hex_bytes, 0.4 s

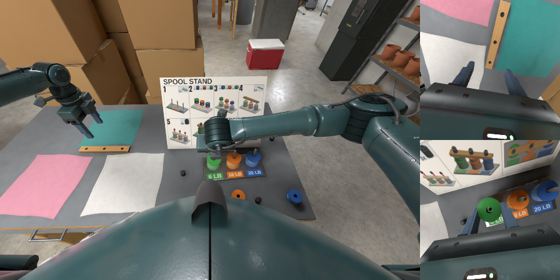R 16 464 339, -1 91 42, 100 1 1, 44. L -435 434 419, 1 100 -1, -1 1 100, 67. Base. Head 0 50. Camera 1389, 0 77 64, 100 0 0

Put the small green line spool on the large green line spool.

7D57FF849800800800A3F80080080080080080063A800800800800800
